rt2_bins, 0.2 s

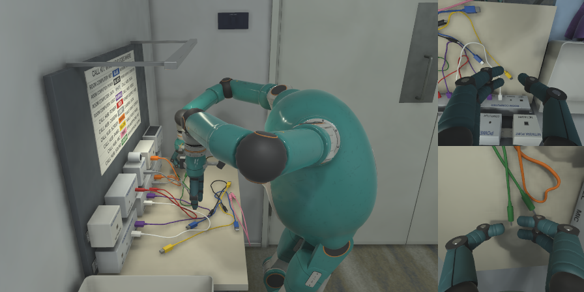R 448 -273 38, 0 -5 -100, 100 -8 1, 18, tips 0 -18 129, 12 17 130, -12 17 130. L 364 238 182, 4 0 -100, 1 100 0, 23, tips 0 20 145, 12 -20 146, -12 -19 147. Base. Camera 284 1058 682, 1 -93 -38, -100 -1 -1

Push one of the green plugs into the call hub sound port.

0 128 128 129 128 129 122 218 128 128 128 128 128 128 128 128 128 128 128 128 128 128 128 208 128 128 128 128 128 128 128 128 128 128 128 128
